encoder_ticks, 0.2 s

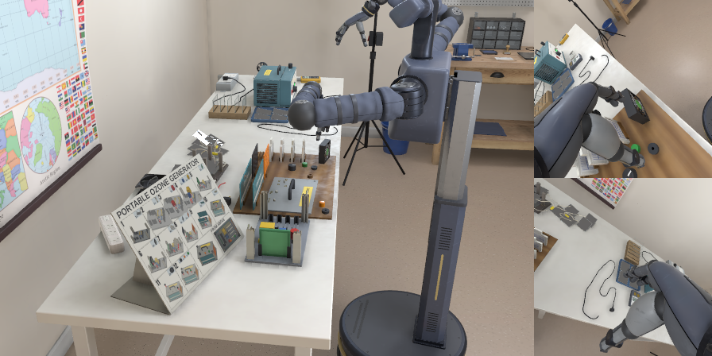R joints 40 123 -11 118 118 -69 19, 362 -411 441, 0 0 -100, 100 0 0, 96, tips 15 -12 123, 21 106 124, 4 106 125, -13 107 122, -28 104 102. L joints 84 29 -91 113 89 -52 -10, 395 -45 159, 0 0 -100, 5 100 0, 89, tips 15 5 125, 23 -98 126, 7 -99 126, -10 -40 66, -21 -39 60. Torso joints 818. Base. Camera -45 1949 909, 29 -86 -42, -95 -32 0
2507,3453,1918,3394,3386,1262,2260,96,15,-12,123,21,106,124,4,106,125,-13,107,122,-28,104,102,2999,2374,1013,3339,3063,1456,1936,89,15,5,125,23,-98,126,7,-99,126,-10,-40,66,-21,-39,60,818,0,0,2048

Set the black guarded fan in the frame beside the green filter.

2507,3453,1917,3394,3386,1262,2260,96,15,-12,123,21,106,124,4,106,125,-13,107,122,-28,104,102,2993,2268,1006,3261,3043,1462,1958,89,15,5,125,23,-98,126,7,-99,126,-10,-40,66,-21,-39,60,818,0,0,2048
